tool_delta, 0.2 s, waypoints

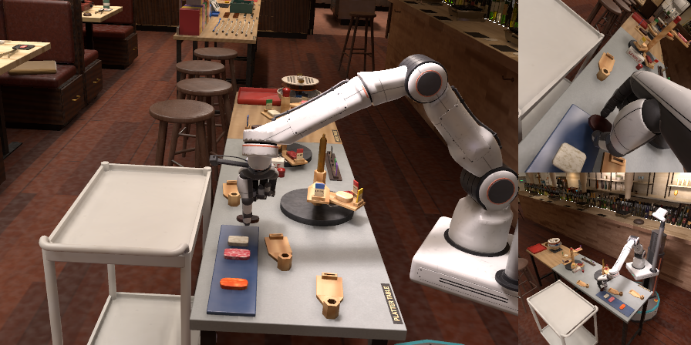R 2 727 1424, -1 100 -1, -1 1 100, 17, tips 21 40 176, 22 95 178, 9 63 92, -14 59 82, -31 59 74. Base. Camera 789, 2 39 92, 100 -5 0

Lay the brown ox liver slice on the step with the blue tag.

R474512483500499518485t500506499i500495498m500500501r499501499l501500500 B500500500
